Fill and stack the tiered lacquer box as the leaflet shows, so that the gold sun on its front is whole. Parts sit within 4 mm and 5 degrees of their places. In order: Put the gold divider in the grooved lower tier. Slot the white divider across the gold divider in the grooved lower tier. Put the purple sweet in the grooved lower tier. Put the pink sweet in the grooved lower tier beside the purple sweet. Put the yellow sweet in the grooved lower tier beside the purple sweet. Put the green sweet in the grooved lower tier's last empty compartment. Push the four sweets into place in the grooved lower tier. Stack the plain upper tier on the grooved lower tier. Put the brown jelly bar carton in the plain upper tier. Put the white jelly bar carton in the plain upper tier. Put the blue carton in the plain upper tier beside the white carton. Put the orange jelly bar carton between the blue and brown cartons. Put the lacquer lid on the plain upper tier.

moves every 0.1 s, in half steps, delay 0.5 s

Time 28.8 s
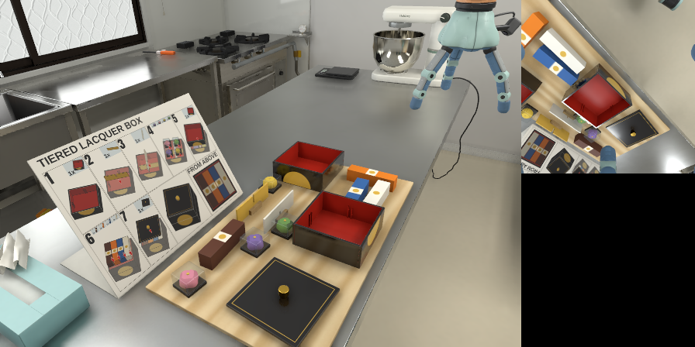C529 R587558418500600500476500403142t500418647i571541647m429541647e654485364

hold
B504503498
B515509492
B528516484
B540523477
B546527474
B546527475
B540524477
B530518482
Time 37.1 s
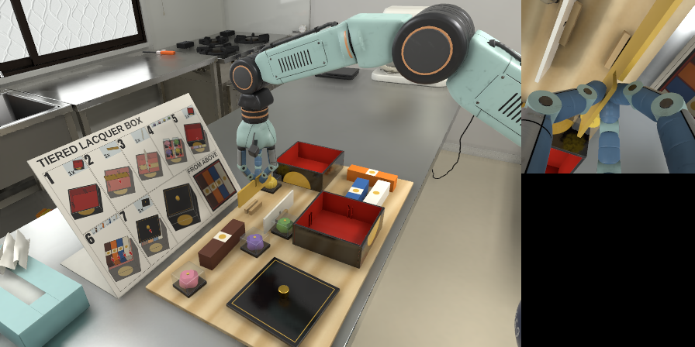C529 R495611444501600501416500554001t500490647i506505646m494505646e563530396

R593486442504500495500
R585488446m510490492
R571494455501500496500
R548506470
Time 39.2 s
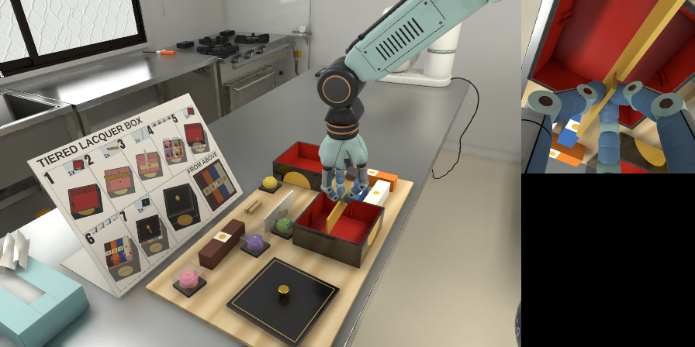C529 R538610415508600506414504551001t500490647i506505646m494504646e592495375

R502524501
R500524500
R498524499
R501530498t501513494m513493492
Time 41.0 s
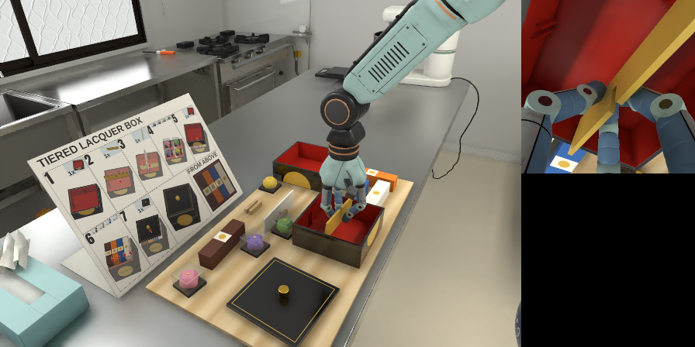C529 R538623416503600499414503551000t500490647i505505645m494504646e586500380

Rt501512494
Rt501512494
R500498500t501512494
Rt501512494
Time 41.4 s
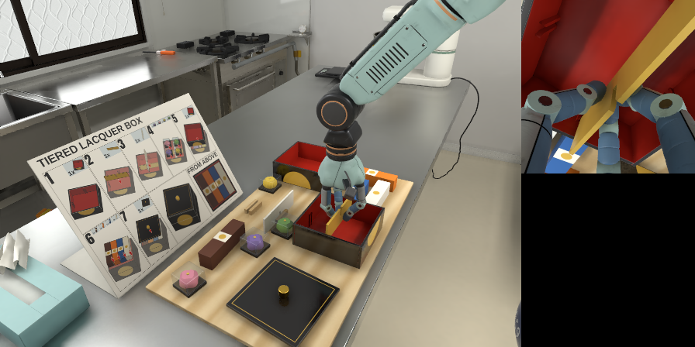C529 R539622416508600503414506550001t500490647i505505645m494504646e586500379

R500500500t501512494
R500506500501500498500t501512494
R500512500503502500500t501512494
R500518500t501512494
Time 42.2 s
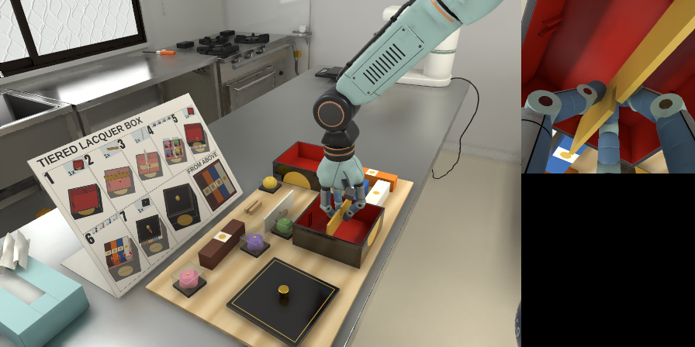C529 R538622416510599502413508549001t500490647i505505645m494504646e585500379

R500510500t501512494
Rt501512494
Rt501512494
Rt501512494
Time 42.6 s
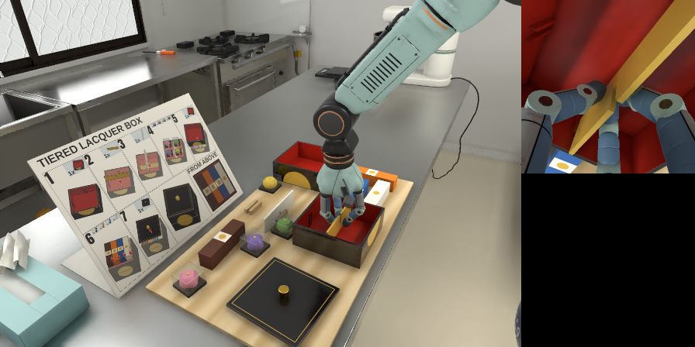C529 R538626416510599503413507550001t500490647i505505645m494504646e583502380

Rt501512494
Rt501509495i492494495m510494494
Rt500503498i497498498m503498498
Rt500499500i501500500m499500500
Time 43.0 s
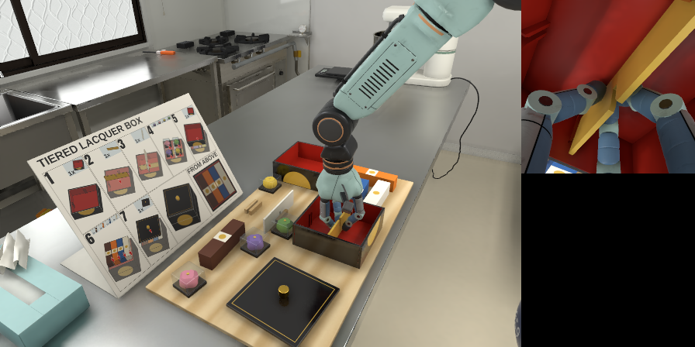C529 R539629416511599504413507550001t500490647i505505645m494504646e582503381

Rt500497500i503501500m497501500
Rt500495500i504502500m496502500
hold
Rt500498500
Ri503501500m498501500
Ri503500501m498501500
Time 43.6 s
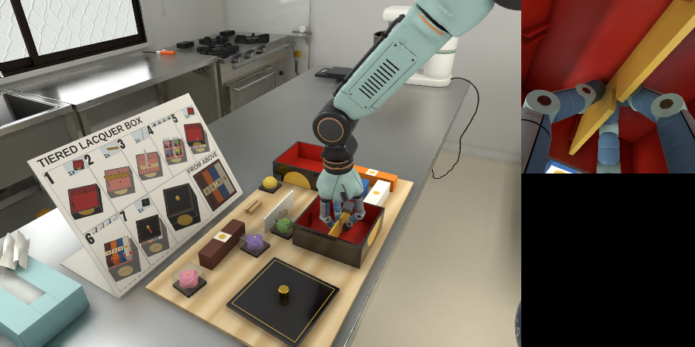C529 R539629416511599504413507550003t500488647i506506646m493505646e582503381

R500492500i503500501
R500480500
R500468500m499500500
R500462500i501500500
R500460500
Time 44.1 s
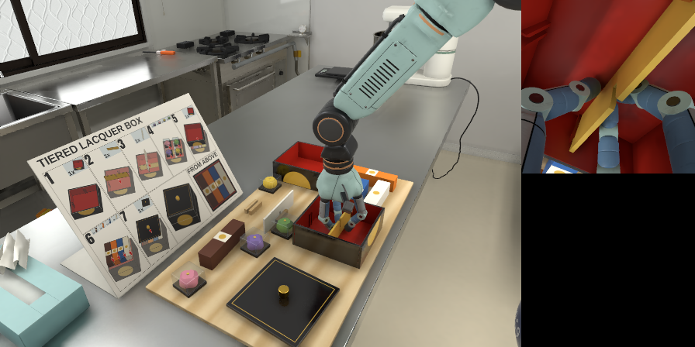C529 R539629416511599504413507550012t500484647i510508646m489507646e582503381

R499462502
R499476502
hold
R500500500
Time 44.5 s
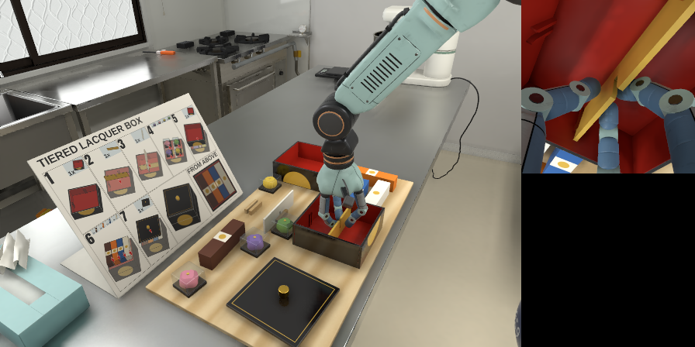C529 R539624416511599504413507550014t500484647i512508646m487508646e584501380

hold
hold
hold
hold
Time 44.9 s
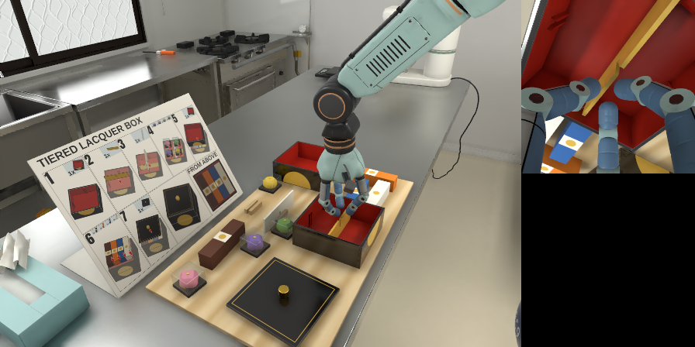C529 R539617416511599504413507550015t500484647i513508646m487508646e587499378

hold
R499488502t500498499i503501500m498501500
R495476503t500493499i507504500m493504500
R481474513499500502500
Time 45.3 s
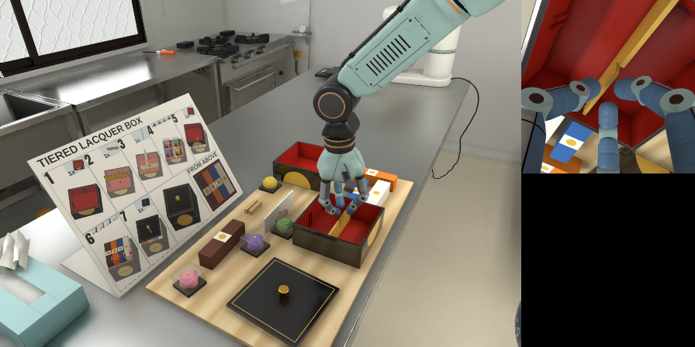C529 R539617416511599504413507550015t500484647i513508646m487508646e587499378

R463478529499502504500t500496500
R440488546498504506500
R423494561496504507500
R416500566498504509500
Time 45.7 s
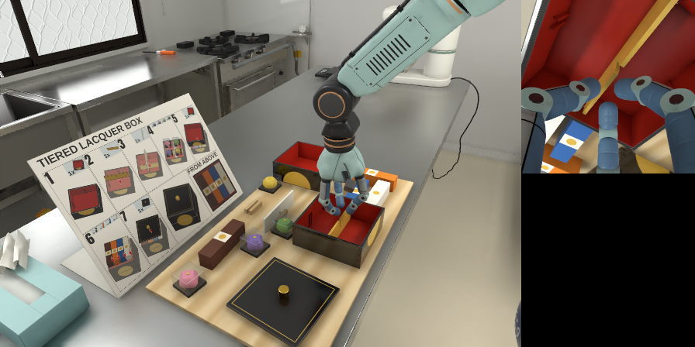C529 R538616416511599504413507550016t500483647i513508646m487508646e588498377

R418500564498504509500
R429502553498504509500
R447508542499502507500
R469516524
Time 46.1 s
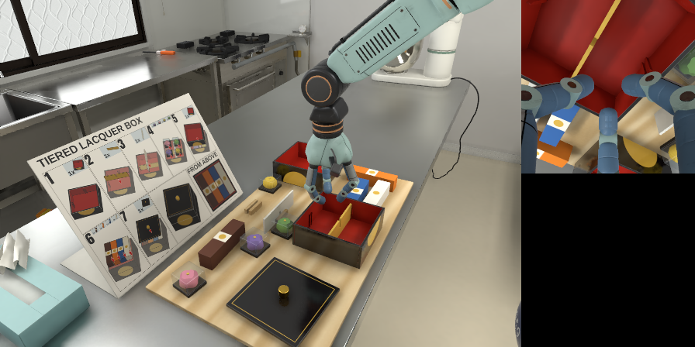C529 R530611422508600503414506551030t500477646i520511646m480512646e585501380

R487520510
R496514502
R500506500
hold
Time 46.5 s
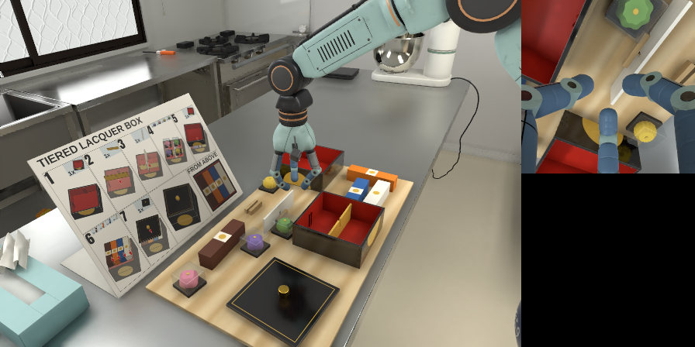C529 R513611435503600500416502553030t500477646i520511646m480512646e575512389

hold
R500508500
R502520501
R502534501500502500500
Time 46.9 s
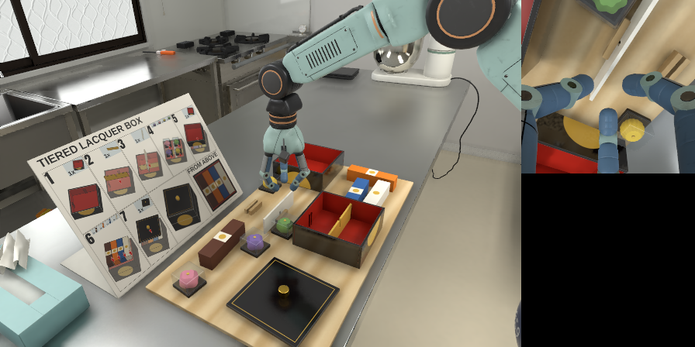C529 R509615439501600500416501554030t500477646i520511646m480512646e572516392

R500540503
R499536502
R500524500
R501514498
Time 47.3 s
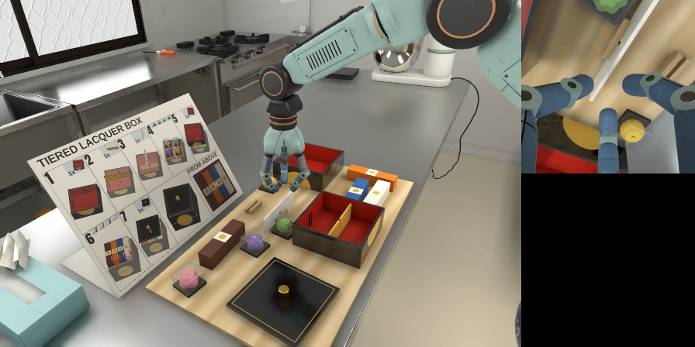C529 R509616439501600500416501554030t500477646i520511646m480512646e571516392

hold
hold
hold
Rt500504500i496498500m504498500
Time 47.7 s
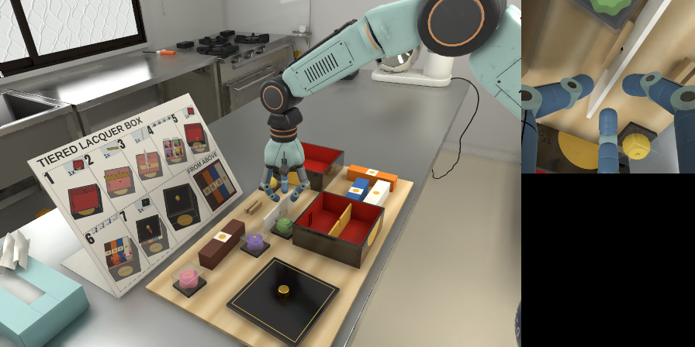C529 R509623439501600500416501554030t500477646i520511646m480512646e570519394

hold
Rt500504500i496498500m504498500
Rt500504500i496498500m504497500
Rt500504500i496498500m504497500
Rt500504500i496497500m504497500
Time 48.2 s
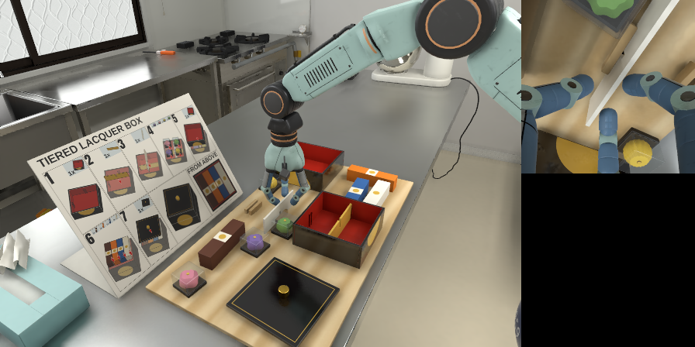C529 R509625439501600500416501554030t500477646i520511646m480512646e569520394

Rt500504500i496497500m504498500
Rt500504500i496497500m504498500
Rt500504500i496498500m504498500
Rt500502500i495497500m505497500
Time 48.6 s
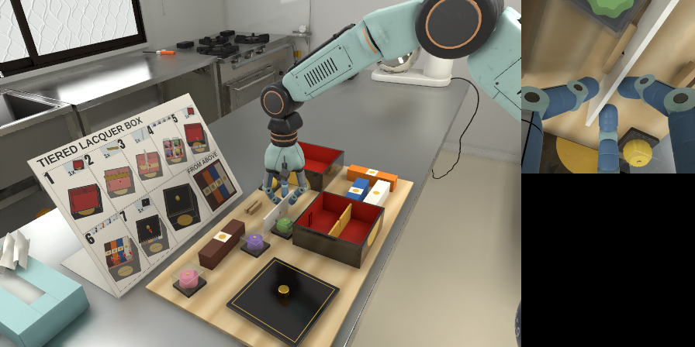C529 R509625439501600500416501554019t500483646i515509647m485509647e569520394

Rt500499500i500500499m505497500
Rm505496500
Rt500504499i496497498m503497498
Rt500509496i490494495m508495494
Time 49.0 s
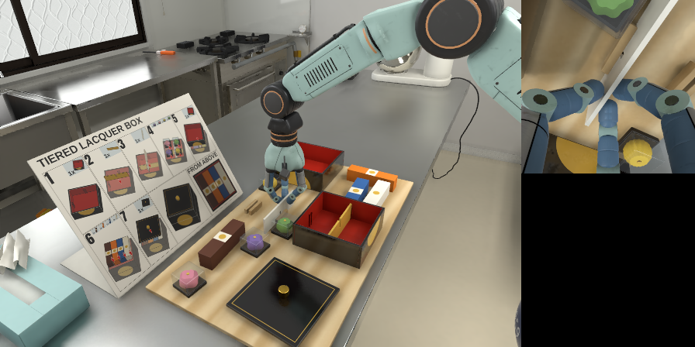C529 R509625439501600500416501554009t500488647i511506647m489506647e569520394

Rt500513494i485491492m512492490
hold
R500492500m512492491
R500480500
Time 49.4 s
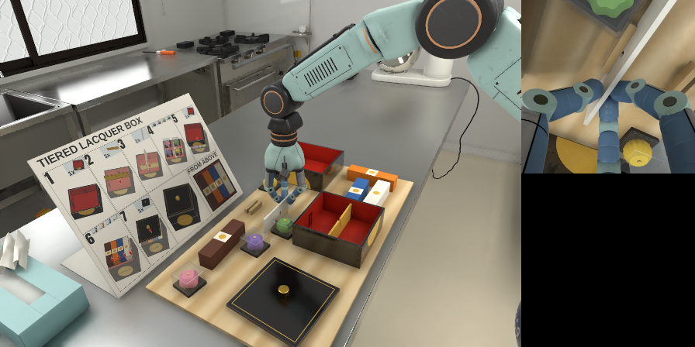C529 R509625439501600500416501554005t500486647i509506646m494504648e569520394

R500460500
R500436500
R505422494500486500500
R514422483502466501500
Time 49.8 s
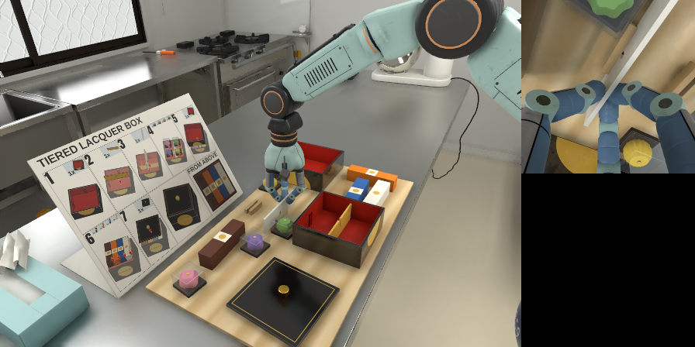C529 R509625439501600500416501554001t500489646i506504645m494504646e569520394

R523442472502450501500
R528466466502440501500
R530486468503436503500
R530498468503434503500
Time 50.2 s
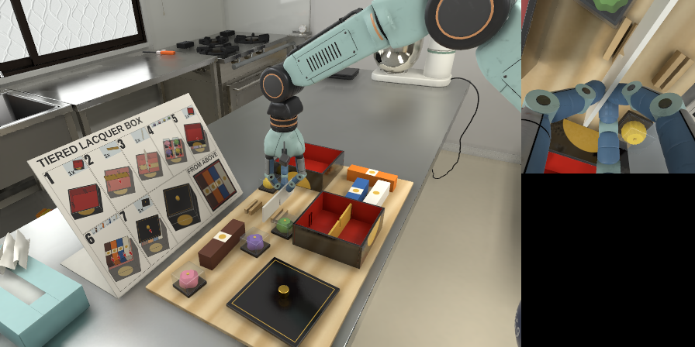C529 R509614439501600500415501553001t500489646i506504645m494504646e572516392

R531502466502434501500
R528504466503436500500
R528506466504436501500
R531506466504436501500
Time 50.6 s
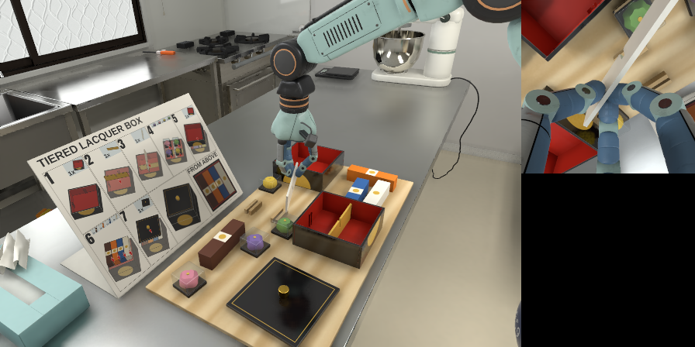C529 R514603433499600502401499516001t500489646i506504645m494504646e579507386

R531504466504434501500
R531504466506434500500
R526504469506444500500
R519502477503456500500
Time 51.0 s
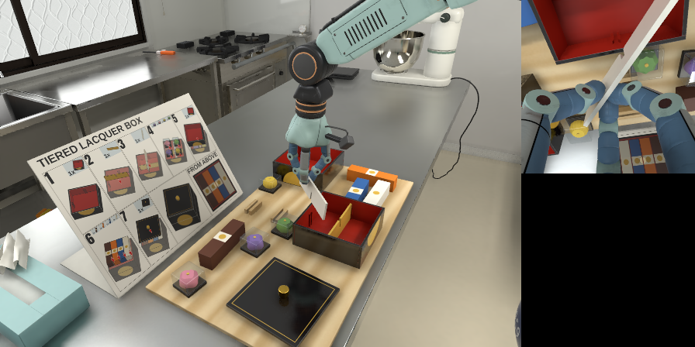C529 R521604425496600503406498467001t500489646i506504645m494504646e585501381

R512502486501472498500
hold
R500500500500498500500
hold
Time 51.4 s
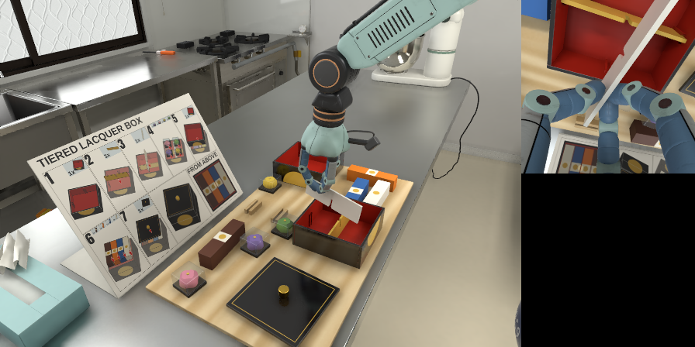C529 R527605418494600505432499426001t500489646i506504645m494504646e591496376

hold
R500508497504500495500
R497516495506498490500
R497516495
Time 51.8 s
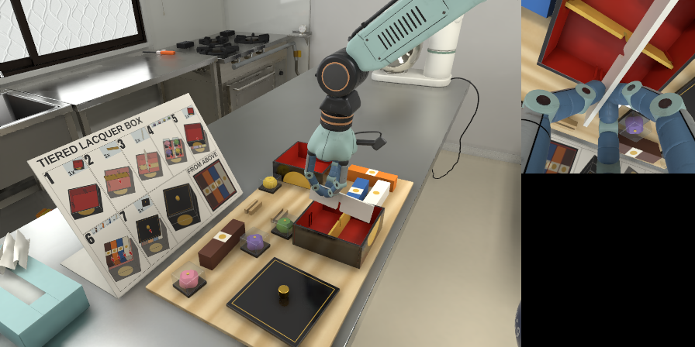C529 R529605415493600505446500416001t500489646i506504645m494504646e594494374

R500512497
R507508498
R507506498500500497500
R501510498497500495500
R497514500495500491500
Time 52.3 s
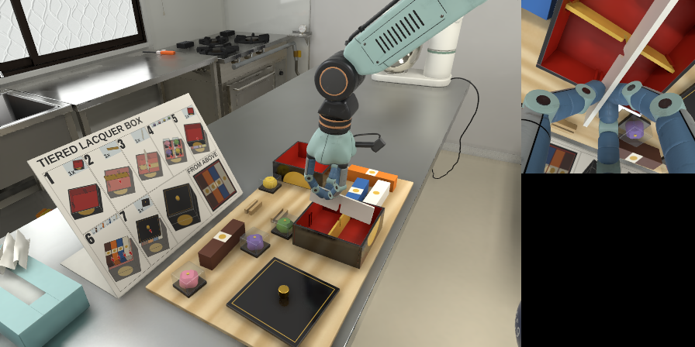C529 R529607415497600507447504415001t500489646i506504645m494504646e592495374

R497514503495500491500
R497510503495500493500
R499504502
R499502502498500499500
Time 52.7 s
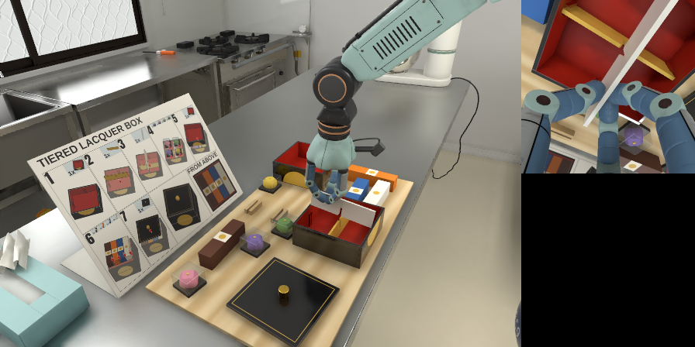C529 R530609414499600507447506415001t500489646i505504645m494504646e591496374

hold
hold
R498506499
R498514499501500498500
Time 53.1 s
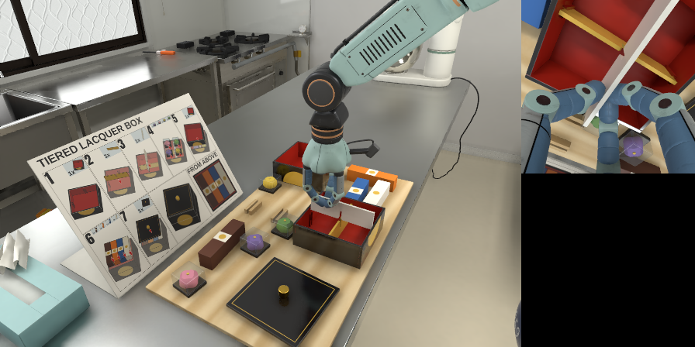C529 R529612415505600503447505415001t500489646i505504645m494504646e587498377

R498518499
R500520500
R500524500
R500526500
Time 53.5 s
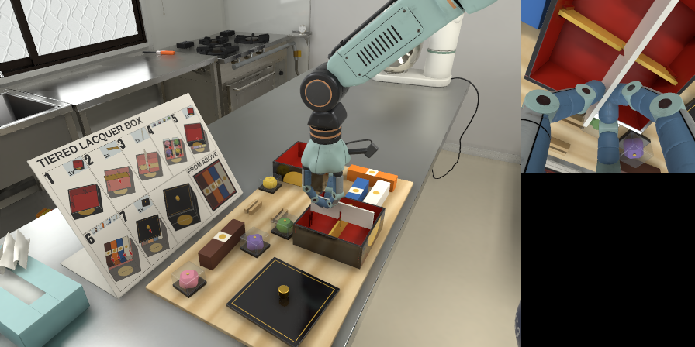C529 R529612415505600503447505415001t500489646i505504645m494504646e586499377

R500526500
R502524501
R502520501
R500512500
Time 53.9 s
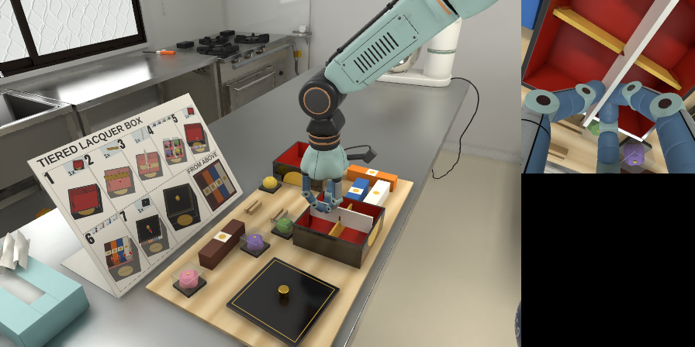C529 R529616415506600503448506415001t500489646i505504645m494504646e585500378

hold
R500502500
hold
hold
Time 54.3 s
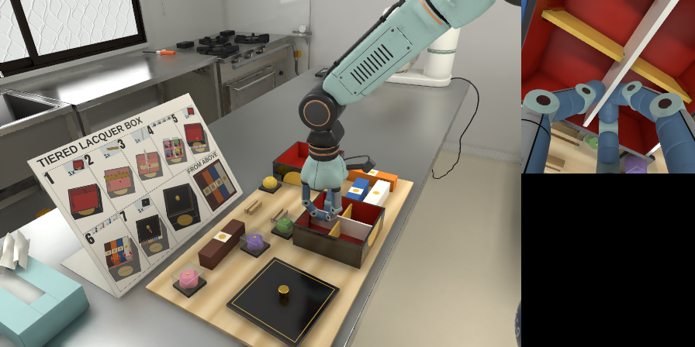C529 R529621415506600503448506415001t500489646i505504645m494504646e582502379

Rt500508496i491494494m509494494
Rt500503499i497498498m503498498
Rt500499500i501500500m499501500
Rt500497500i503501500m497501500
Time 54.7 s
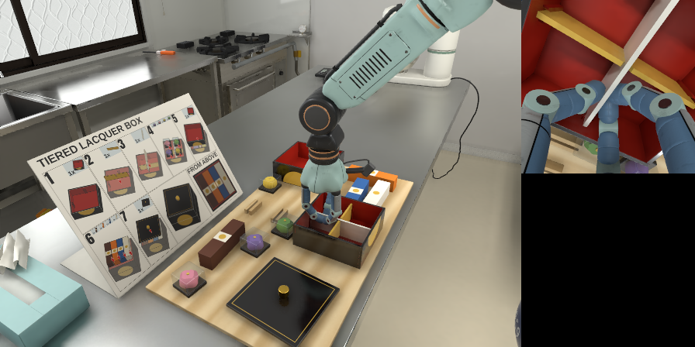C529 R529623415506600503448506415001t500489646i505504645m494504646e581503380

Rt500495500i504502500m496502500
Rt500495500i507503501m494503500
Rt500498500m494503501
Rm493503501
R500498500i504501501m493503501
R500488500i505501501m493503501
R500478500i506501502m493502502
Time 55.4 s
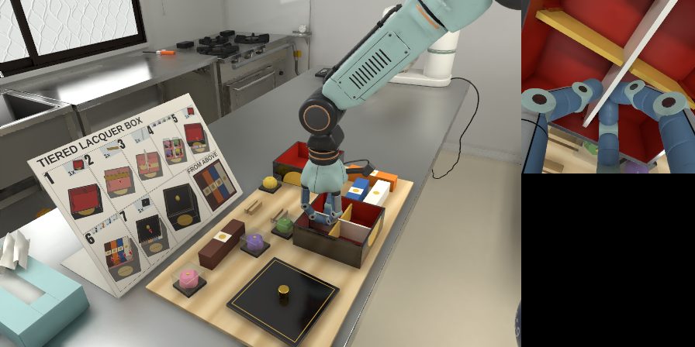C529 R529623415506600503448506415007t500485647i508506646m491505646e581503380

R498464499i503501501
R498458499i500501500m500499501
R500472500i499500500m503499500
hold
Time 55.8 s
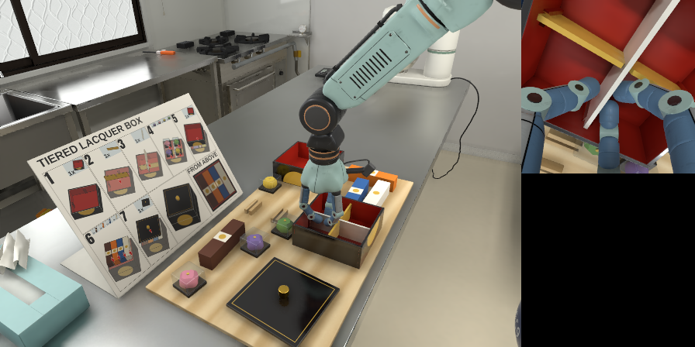C529 R529623415506600503448506415013t500483647i510508646m489508645e581503380

hold
hold
R497490500500498500500t500489500i510506500m490505500
R490482497499494502500t500477500i520512500m480511500
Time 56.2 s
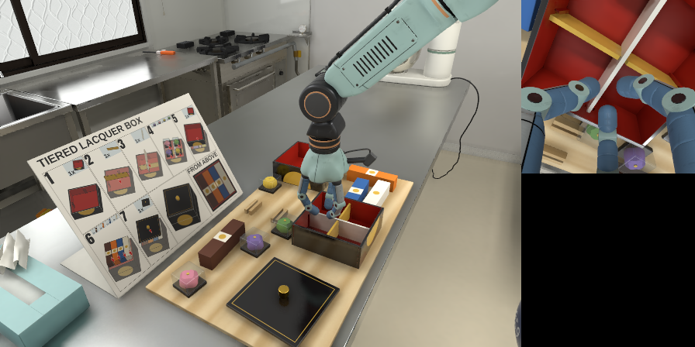C529 R529616415506600503448506415020t500483647i515509647m482509647e585500378

R468486491497484500500t500478500i519511500m481511500
R443494487497472500500i513507499
R416498482496460502500
R396498478495450503500
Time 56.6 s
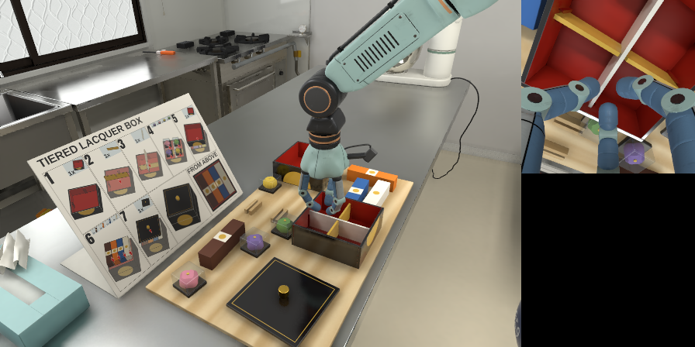C529 R529614415506600503448506415018t500483647i514509647m485509647e585500378

R390498476496444505500
R394502477498446506500
R415514481498458506500
R439528485497470503500
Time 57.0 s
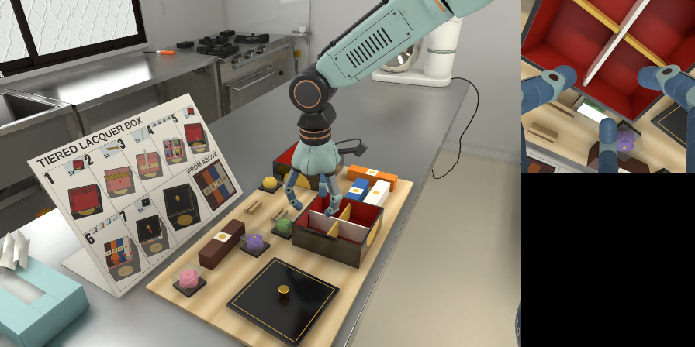C529 R522612413505600503458505409062t500460647i533519647m467519647e583501377

R467534493499484502500
R488530498500494503500
R500518500
hold
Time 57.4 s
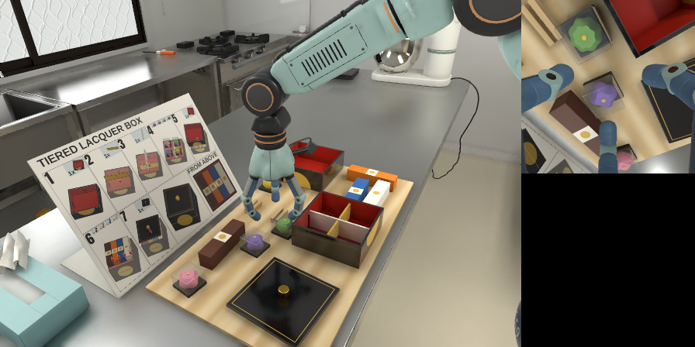C529 R499611408503600501497501400066t500459647i536520646m465520647e570511378

R500500500500500500500
hold
hold
R500506503
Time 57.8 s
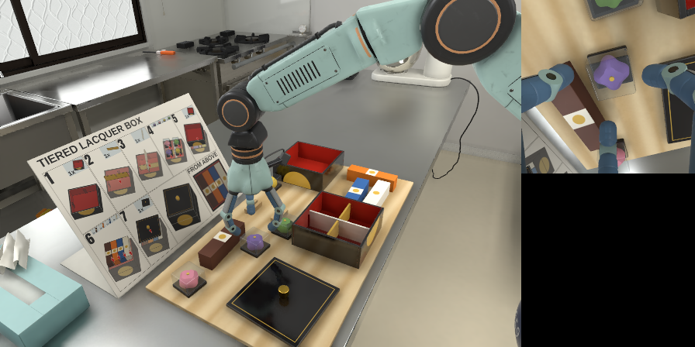C529 R490618406501600500512500401066t500459647i536520646m465520647e563519379

R500514503500498500500
R499524502
R499530502500498500500
R502528501
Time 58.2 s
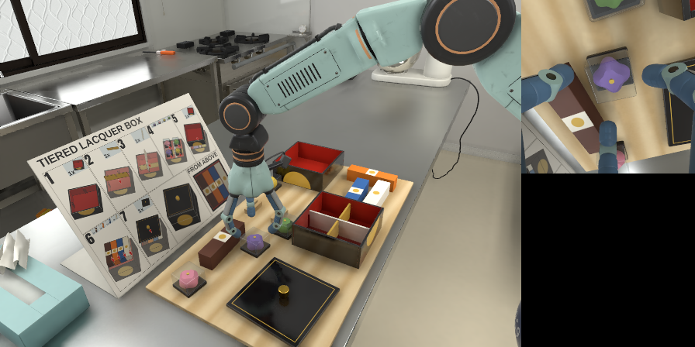C529 R490618406501600500512500401066t500459647i536520646m465520647e563519379

R502518501
R500508500
hold
hold
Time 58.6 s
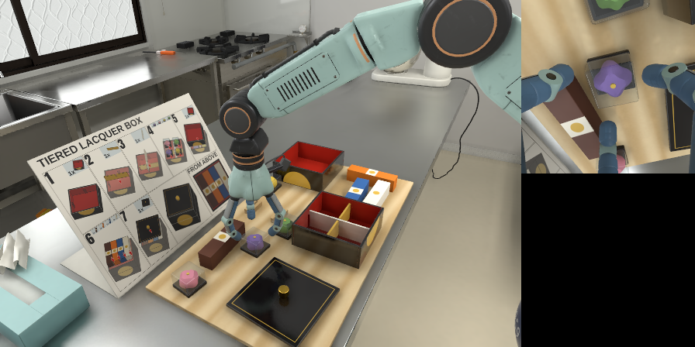C529 R490621407501600500513500401066t500459647i536520646m465520647e562520380

hold
Rt500506499i491495500m505497499
hold
Rt500505500i496498500m505497500
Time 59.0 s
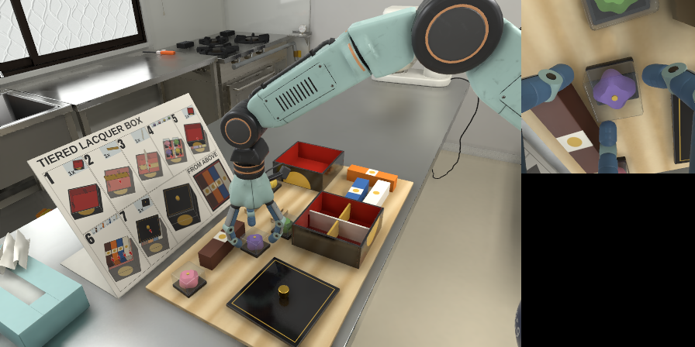C529 R490626407501600500513500401066t500459647i536520646m465520647e561522380

Rt500504500i502501500m504498500
Rt500501500i497498499m503499499
Rt500504499i491495498m507496498
Rt500506498i490494497m508494497
Ri492496498
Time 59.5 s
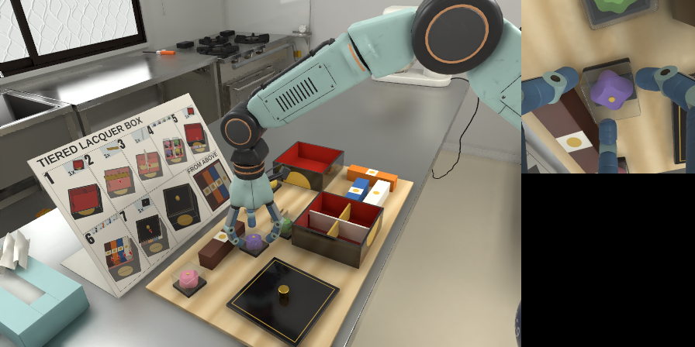C529 R490626407501600500513500401056t500463646i530517647m468518646e561522380

R500494500
R500482500
R501460498500502500500m507495498
R503436500502506501500
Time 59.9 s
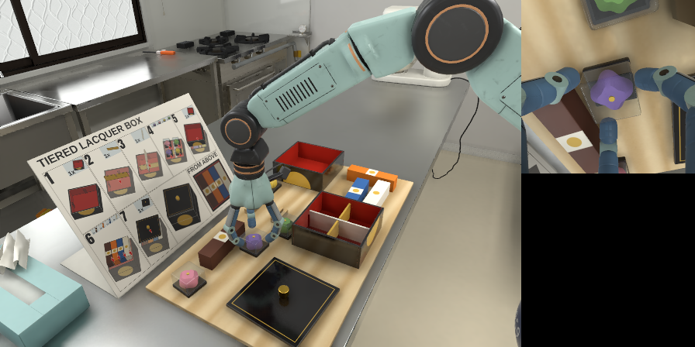C529 R490626407501600500513500401054t500464647i529516646m469518646e561522380

R510426498500520500500
R522434495500542500500
R531452494500558500500
R536470494500562500500
